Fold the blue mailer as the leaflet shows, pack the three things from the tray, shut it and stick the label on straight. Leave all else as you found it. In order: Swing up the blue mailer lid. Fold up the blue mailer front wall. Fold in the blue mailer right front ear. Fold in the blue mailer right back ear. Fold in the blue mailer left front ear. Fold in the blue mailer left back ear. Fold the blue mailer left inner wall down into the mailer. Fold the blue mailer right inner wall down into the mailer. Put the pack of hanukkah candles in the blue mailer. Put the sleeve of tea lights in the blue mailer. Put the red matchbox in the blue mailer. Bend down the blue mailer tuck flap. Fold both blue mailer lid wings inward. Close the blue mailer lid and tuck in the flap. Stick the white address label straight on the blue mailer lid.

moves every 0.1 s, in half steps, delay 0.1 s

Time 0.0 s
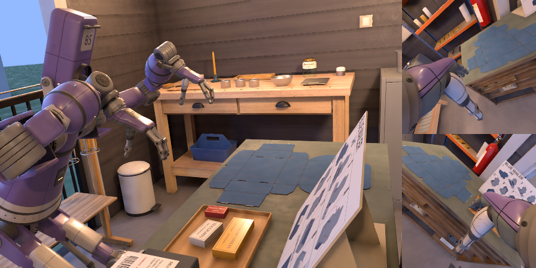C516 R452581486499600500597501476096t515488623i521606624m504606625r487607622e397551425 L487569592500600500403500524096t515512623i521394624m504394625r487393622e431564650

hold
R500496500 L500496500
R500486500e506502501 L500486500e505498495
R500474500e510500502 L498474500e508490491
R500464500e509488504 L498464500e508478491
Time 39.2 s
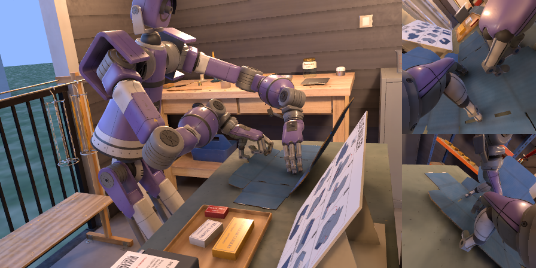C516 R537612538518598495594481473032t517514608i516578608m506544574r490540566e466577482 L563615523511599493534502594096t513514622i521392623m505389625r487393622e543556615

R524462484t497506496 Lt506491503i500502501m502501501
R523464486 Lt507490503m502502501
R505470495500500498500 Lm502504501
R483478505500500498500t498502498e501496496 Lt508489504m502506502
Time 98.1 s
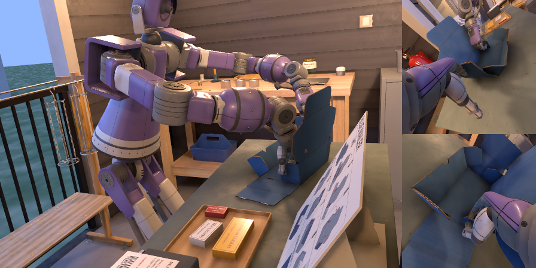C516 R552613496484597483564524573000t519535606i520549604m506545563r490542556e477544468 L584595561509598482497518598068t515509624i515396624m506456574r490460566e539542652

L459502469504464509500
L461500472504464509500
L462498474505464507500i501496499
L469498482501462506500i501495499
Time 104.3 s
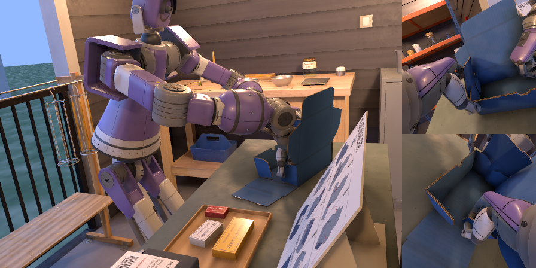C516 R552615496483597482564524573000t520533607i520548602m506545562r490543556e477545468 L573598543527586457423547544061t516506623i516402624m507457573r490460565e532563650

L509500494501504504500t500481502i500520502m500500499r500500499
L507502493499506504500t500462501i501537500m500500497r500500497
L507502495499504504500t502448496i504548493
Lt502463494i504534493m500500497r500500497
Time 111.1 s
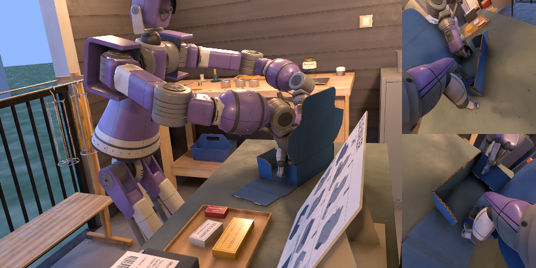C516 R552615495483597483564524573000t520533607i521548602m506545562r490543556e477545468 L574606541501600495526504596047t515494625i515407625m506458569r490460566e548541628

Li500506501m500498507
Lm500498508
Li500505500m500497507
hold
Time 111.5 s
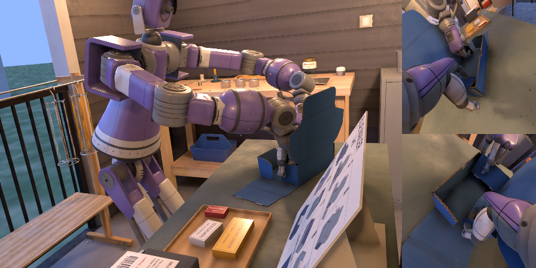C516 R552614495483597483565524572000t520533608i520548604m506545562r490543556e477545468 L575605541502600494526505596045t515494624i515411625m506457574r490460566e548541628

R500510502
R497520504500496502500 Li500503500m500498504
R493532505
R493532507499496504500 Lm500499503
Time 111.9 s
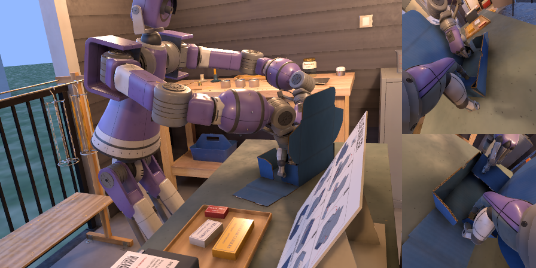C516 R552615495484597482564524573000t520533608i520547603m506545562r490543556e477545468 L575605541502600494526505596045t515494624i515413625m506455577r490460566e548541628

Li499502500
R493530507 Lm500499502
Rt500520488i502490497
L500512502502502502500i500501501m500500501
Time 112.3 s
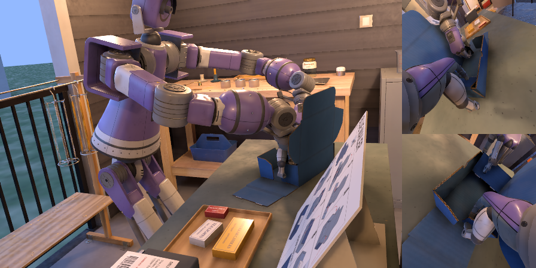C516 R552615495483597482564525573000t520533607i521547601m506545562r490543556e478545469 L575605541502600494526505596045t515494624i514414625m506455577r490460566e548541628

L499522504502512500500i500500501
L499530504502524498500
L501530504501532494500i501500500m500501502
L505528505500536492500m500501502
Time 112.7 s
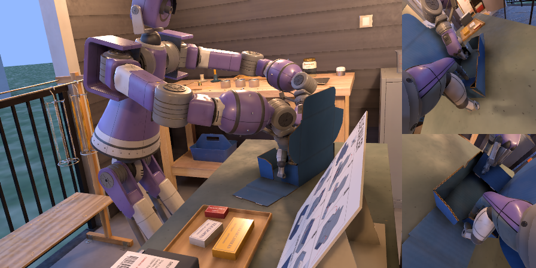C516 R552615495483597482564525573000t520533607i521547601m506545562r490543556e478545469 L575606540504600493540505592045t515494624i515413626m506455572r490460566e548543625

L507526504497536493500
L512524502495538493500i500499500m499501504
L514522501493538493500
L513518498493536495500m499501505
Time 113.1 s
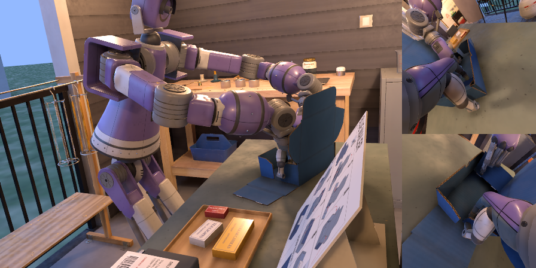C516 R551615496483597482564525573000t519533607i521547601m506545562r490543556e478545469 L576608540508599487563505578045t515494624i515413626m506456572r490460566e547546619

L512514500496522497500m500501505
Lm500502505
L507512504502502500500m500502505
hold
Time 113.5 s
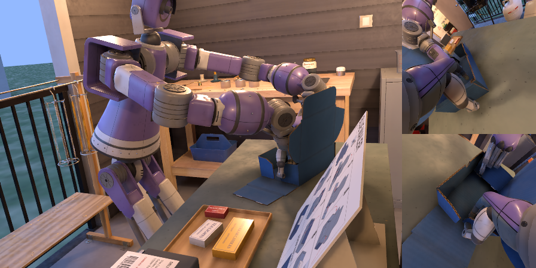C516 R551615496483597482564525573000t519533607i521547602m506545562r490543556e478545469 L577608539509598484570505571045t515494624i515413626m506456574r490460566e547546616

Lt500498500m500501502
R498522502 L509512504502502502500t500493500i500506500m501500500
R498520500 L513510505t500489500i500510500
L515508505502504502500t500489500
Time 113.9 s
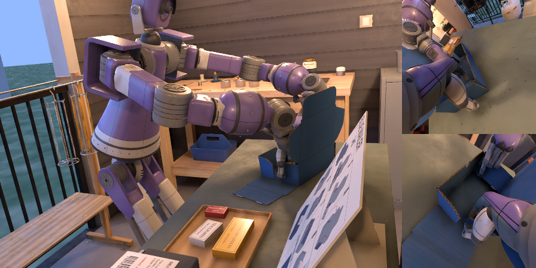C516 R551615496483597482563525573000t519533607i520547602m506545562r490543556e478545469 L577608539509598485571504570036t515488625i515418626m506456574r490460566e547546615

R500518498 L513506505502504502500t500490500i500510500m500501500
R501516496 L511504504502504502500t501493499i501510498m500501499r500500499
R501514496 L511504504t501489498i502515497m500501497r500499498
R501512494 L507502504500502502500t500497499i500506499m500500497r500500497
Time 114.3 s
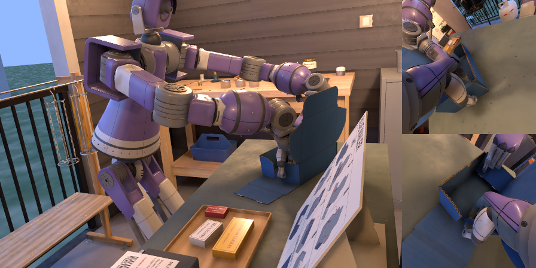C516 R552615496483597482563525573000t519534607i520548604m506545562r490543556e478545469 L579608539508599485573504568019t516476624i516430625m506455574r490460565e547546612

R501510494 Lt500497500i500505500m500500497r500499498
R502508492 L504500503t500496500i500505500m500500497r500500497
R502508492t501519489i502488494 L502500500t500494499i500507499m500500497r500500497
R502506492 L502500500m500500497r500500497
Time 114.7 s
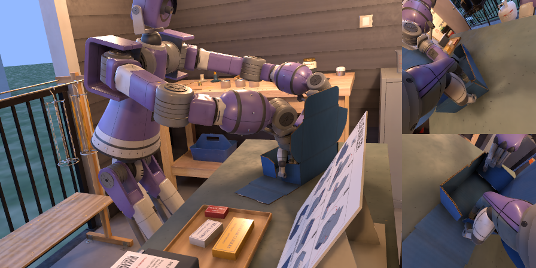C516 R552615495483597482563525574000t519534607i520548604m506545562r490543556e478545469 L580607540508599485573505568016t515474624i516433625m506455571r490459561e547546612

R501504494 L500498500t500496499i500505499m500500497r500499497
Lt500498500i500503500r500499499
Lt500499500i500501500m500501499
Ri503488492 Lt500500501m500502500r500500502
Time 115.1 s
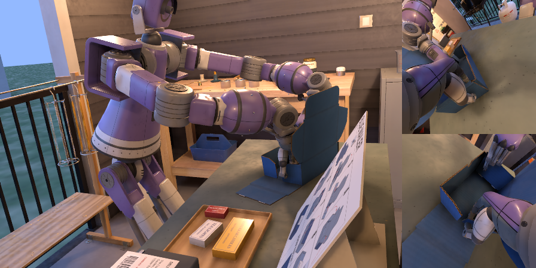C516 R552615495483597482563525573000t518534608i520548605m506545562r490543556e478545469 L580607540508599485573505568015t515474624i515433625m507455568r490458559e547546612

Li500501500m500501502r500501503
Li500501500
Lt500500499m500500503r500500502
L498504502i500501500r500500502e502494502
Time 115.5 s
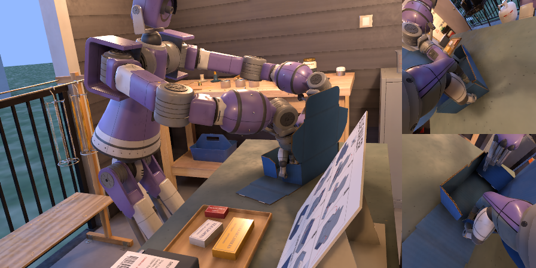C516 R552615495483597482563525574000t518534608i520548605m506545562r490543556e478545469 L580607540507599485573505568016t515475625i515432626m507456570r490459562e547546612

hold
L500504502m500500501
Lr500500501
Lm500500501
hold
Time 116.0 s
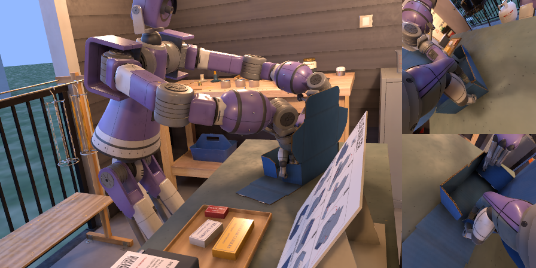C516 R552615495483597482563525574000t518534608i520548605m506545562r490543556e478545469 L579607540507599485573505568017t515476624i515431626m507456572r490459564e547545613

Lt500493499i501508498
L502502502t502483496i503518494m500500499r500500498
Lt502479495i504521493m500500497r500500497
L504500503t502478493i503517494
L504500503t502477492i501511496m500500497r500500497
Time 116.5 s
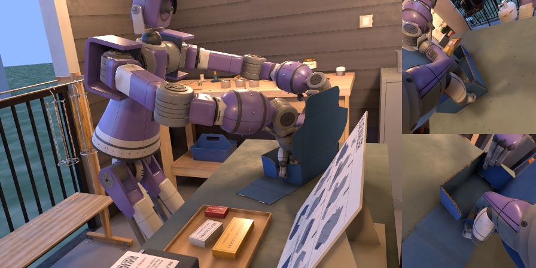C516 R552615495483597482563525574000t518534608i520548605m506545562r490543556e478545469 L579607540508599485573505568008t515472624i517443622m507455571r490459562e548545613

L504500503500502500500t503476491i501511496m500500497
L504498503t503475491i501512496m500500497r500499497
L504498503t504474491i503515495
L504498503t504473490i503516494m500501498r500499498
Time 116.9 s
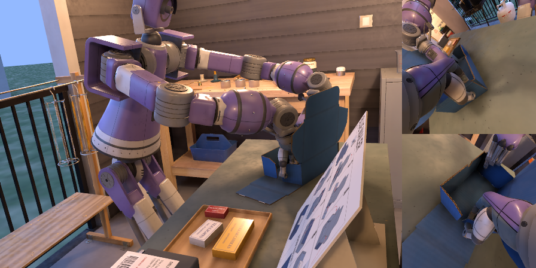C516 R552615495483597482563525574000t518534608i520548605m506545562r490543556e478545469 L580607541508599485574504567005t515468623i516444623m507453567r490459559e548544612

L504498503t504472489i504519492m500501499r500499498
Lt504473488i503522490m500501498
Lt504472488i505524489
Lm500501498
